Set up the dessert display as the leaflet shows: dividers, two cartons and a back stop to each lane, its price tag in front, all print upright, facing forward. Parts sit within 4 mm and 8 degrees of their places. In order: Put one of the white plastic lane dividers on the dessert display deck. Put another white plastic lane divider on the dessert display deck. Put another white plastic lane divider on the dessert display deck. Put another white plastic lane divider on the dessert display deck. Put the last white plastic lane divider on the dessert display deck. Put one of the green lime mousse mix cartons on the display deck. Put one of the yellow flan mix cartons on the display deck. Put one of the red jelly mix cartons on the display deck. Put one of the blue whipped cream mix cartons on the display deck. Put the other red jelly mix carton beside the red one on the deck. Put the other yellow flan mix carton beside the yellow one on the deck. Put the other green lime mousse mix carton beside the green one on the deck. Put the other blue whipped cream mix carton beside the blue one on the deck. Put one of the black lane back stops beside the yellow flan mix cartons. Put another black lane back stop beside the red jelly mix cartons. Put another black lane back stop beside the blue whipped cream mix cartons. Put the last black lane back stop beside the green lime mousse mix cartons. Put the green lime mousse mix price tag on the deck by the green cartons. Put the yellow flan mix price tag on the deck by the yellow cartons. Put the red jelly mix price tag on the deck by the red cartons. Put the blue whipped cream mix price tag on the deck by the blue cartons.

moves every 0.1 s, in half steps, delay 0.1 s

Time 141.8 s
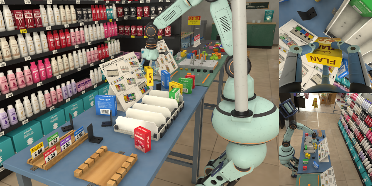C521 R514594583496598518461515409042t500472646i524511644m472517647e587488549

Ri494501499m510493496
hold
hold
R501490481500504500500
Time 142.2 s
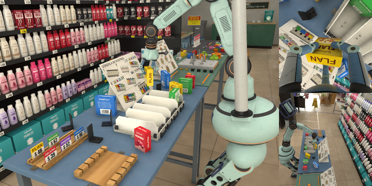C521 R514594583496598518461515409042t500472646i524511645m472517646e587488549

R502484458500508500500
R501490421500514500500
R500502390500520500500
R500508373500522500500
